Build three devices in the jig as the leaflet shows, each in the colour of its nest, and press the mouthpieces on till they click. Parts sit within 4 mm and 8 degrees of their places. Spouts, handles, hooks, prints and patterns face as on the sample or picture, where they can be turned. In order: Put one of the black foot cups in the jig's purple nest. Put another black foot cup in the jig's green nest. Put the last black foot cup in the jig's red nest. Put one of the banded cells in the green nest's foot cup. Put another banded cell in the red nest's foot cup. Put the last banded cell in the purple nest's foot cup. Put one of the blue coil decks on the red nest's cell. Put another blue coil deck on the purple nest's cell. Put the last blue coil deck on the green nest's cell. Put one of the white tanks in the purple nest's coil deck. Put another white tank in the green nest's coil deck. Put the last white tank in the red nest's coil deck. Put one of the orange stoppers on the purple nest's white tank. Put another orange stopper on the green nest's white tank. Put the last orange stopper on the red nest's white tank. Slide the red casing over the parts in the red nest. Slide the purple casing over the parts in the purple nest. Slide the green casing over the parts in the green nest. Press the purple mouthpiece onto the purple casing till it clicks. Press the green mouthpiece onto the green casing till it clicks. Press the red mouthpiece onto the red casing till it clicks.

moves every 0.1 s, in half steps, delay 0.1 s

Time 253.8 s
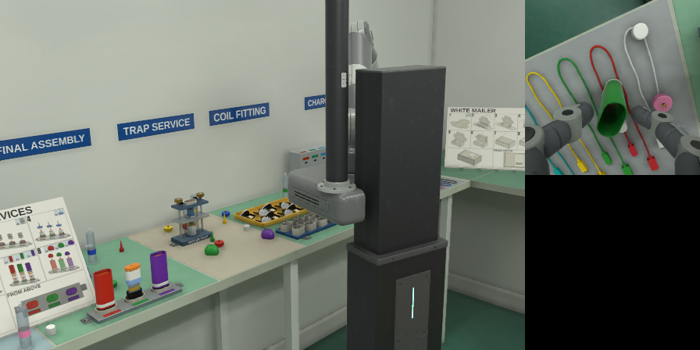C513 R603636765500600500405500470042t500466675i530625657m500532678r470623658e568504697

R499504497
hold
hold
Rt500503500m500496500
Rt500507500m500494500
Rt500503500i500498501m500496499r500500499
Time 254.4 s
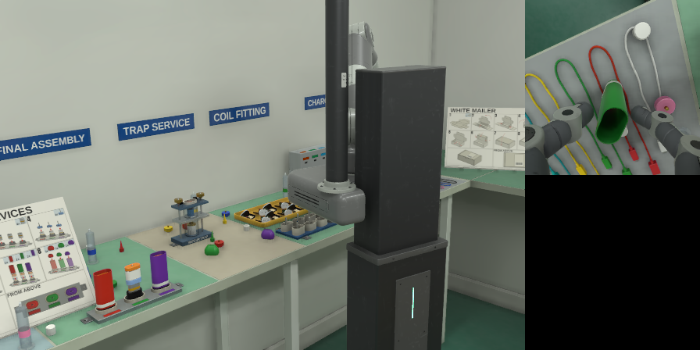C513 R603637765500600501405500470040t500467675i530625657m500530678r470623658e568504698

Rt500502500i500500499m500498500r500501499
Rt500504500i500501499m500496500r500502498
hold
Rm500496500
Rt500500501m500499500
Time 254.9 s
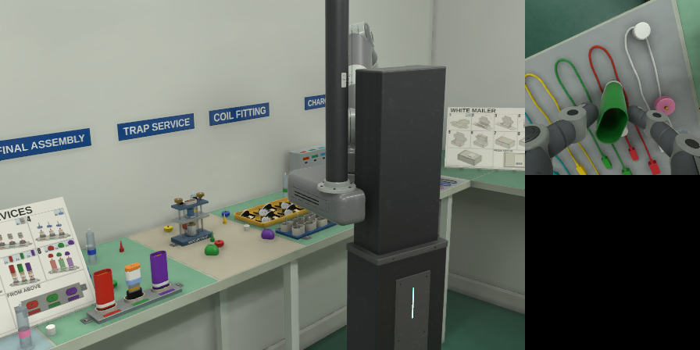C513 R603637765500600501405500470029t500472675i530625656m500525678r470622660e568504698

Rt500503499i500497503m500494498r500502498
Rt500507498i500493506m500489497r500498502
Rt500509497i500493506m500487496r500494505
Ri500492506m500490497r500492507
Rt500508498i500492506m500490497r500491507
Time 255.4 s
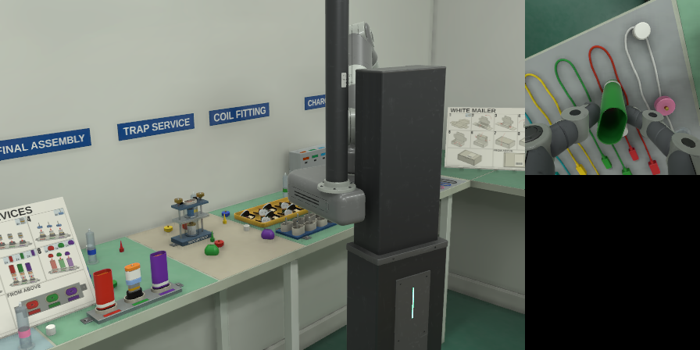C513 R603637765500600501405500470022t500475675i530619662m500520677r470618663e568504698

Ri500492506r500493505
Ri500492505m500489497r500495503
Rt500511497i500492505m500483494r500499501
Rt500522491i500493504m500467484
Rt500534483i500492504m500451469r500498501
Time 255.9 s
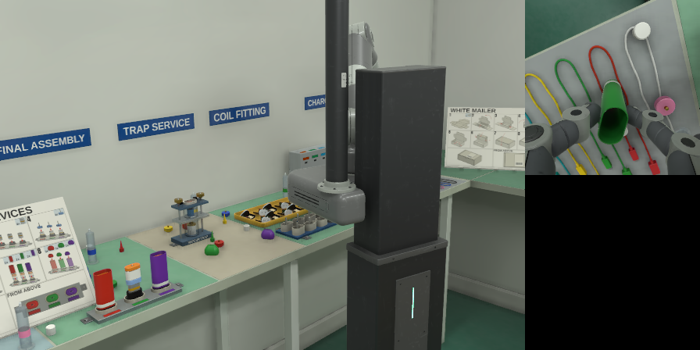C513 R603637765500600501405500470021t500476675i530607670m500520677r470610669e568504698

Rt500536481i500492504m500449467r500498501
R500496500t500536481i500493504m500449466r500498501
R500480500498498499500i500495503r500496502
R498458499498494499500t500535482i500496502r500495503
R491430496500484500500r500494503e487460473
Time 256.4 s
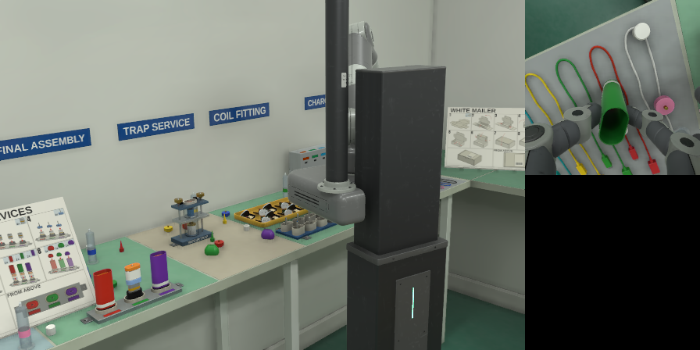C513 R603634765500600500405500469019t500478674i530597675m500520677r470606671e567502696

R484412491500474500500i500498501r500495503e486448460
R468404483500468500500
R450410473499464502500r500496502e495436439
R432424466497464501500r500498501e492440436
R420440459498464499500e479448440
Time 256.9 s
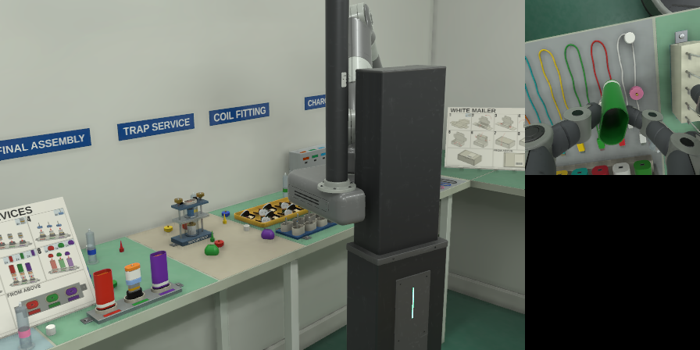C513 R595611760500600501417500444019t500478674i530595676m500520677r470599675e564485681

R409460454497464501500m500448466r500499500e471454443
R403472452497464501500
R404486450497466501500
R402494449497466501500r500497501
R403498447497464501500
